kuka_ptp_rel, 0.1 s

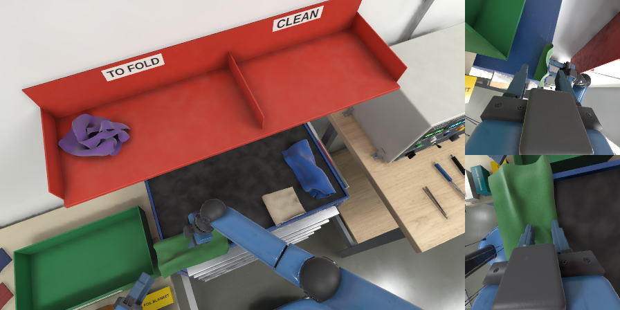R joints -35 57 30 23 -72 -60, 604 248 19, 0 46 -89, 100 0 0, 36. L joints 50 21 60 81 -96 -9, 535 419 6, 68 -72 -14, 9 -10 99, 56. Torso joints 740. Base. Camera 390 156 991, 42 -14 -90, -37 -93 -2

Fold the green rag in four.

R: GRIP(36.5)
L: PTP_REL {A1 -0.85, A2 -0.21, A3 0.33, A4 0.15, A5 0.81, A6 0.24}
